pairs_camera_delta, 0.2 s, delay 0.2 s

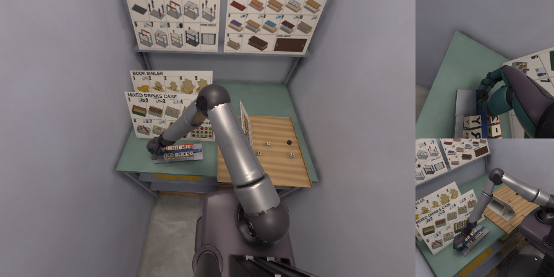R -302 84 892, -3 54 84, -93 -32 17, 18, tips 13 30 124, 25 61 125, 6 65 125, -10 40 60, -21 39 55. Base. Head 3 57. Camera 842, 0 -54 -84

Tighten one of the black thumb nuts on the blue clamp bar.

position x=+1 y=-1 z=+0 rotation rx=+0.6 ry=+21.2 rz=+32.3 grip=-15 thumb thumb_x=+5 thumb_y=+27 thumb_z=-10 index index_x=-3 index_y=-13 index_z=-5 middle middle_x=-1 middle_y=-12 middle_z=-5 ring ring_x=+0 ring_y=+1 ring_z=-3 little little_x=+0 little_y=+1 little_z=-2 | base forward=+0 left=+0 turn_left=+0.0
